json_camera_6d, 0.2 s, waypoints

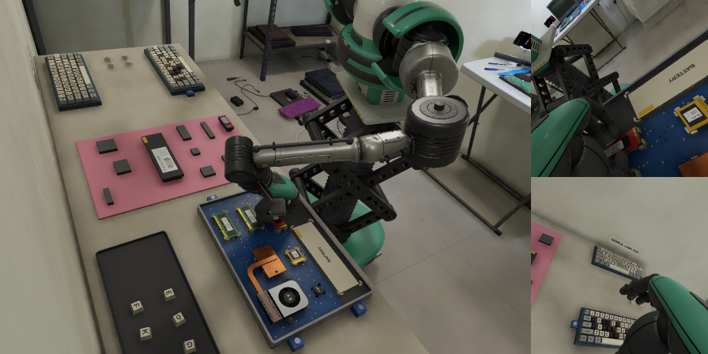R -133 -466 963, -14 73 67, -98 1 -21, 96, tips 15 -12 123, 21 106 124, 4 106 125, -13 107 122, -28 104 102. L 19 91 794, -16 72 68, -83 27 -48, 8, tips 17 -31 106, 18 -63 108, 7 -45 63, -10 -43 56, -22 -42 51. Base. Camera 620, 14 -73 -67
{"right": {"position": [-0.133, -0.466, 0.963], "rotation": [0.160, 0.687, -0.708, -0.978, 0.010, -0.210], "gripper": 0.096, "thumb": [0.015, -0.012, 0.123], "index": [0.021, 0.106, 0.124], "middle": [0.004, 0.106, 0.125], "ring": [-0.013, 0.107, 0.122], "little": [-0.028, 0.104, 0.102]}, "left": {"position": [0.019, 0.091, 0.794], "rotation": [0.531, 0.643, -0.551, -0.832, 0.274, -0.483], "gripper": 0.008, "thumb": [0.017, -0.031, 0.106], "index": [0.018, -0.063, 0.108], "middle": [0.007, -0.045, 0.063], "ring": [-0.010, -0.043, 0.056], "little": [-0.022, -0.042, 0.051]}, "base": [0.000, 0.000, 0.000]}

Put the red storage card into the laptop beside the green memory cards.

{"right": {"position": [-0.133, -0.466, 0.963], "rotation": [0.160, 0.688, -0.708, -0.978, 0.010, -0.210], "gripper": 0.096, "thumb": [0.015, -0.012, 0.123], "index": [0.021, 0.106, 0.124], "middle": [0.004, 0.106, 0.125], "ring": [-0.013, 0.107, 0.122], "little": [-0.028, 0.104, 0.102]}, "left": {"position": [0.019, 0.093, 0.796], "rotation": [0.531, 0.644, -0.551, -0.832, 0.273, -0.482], "gripper": 0.000, "thumb": [0.017, -0.037, 0.104], "index": [0.019, -0.058, 0.105], "middle": [0.007, -0.045, 0.063], "ring": [-0.010, -0.043, 0.056], "little": [-0.022, -0.042, 0.051]}, "base": [0.000, 0.000, 0.000]}
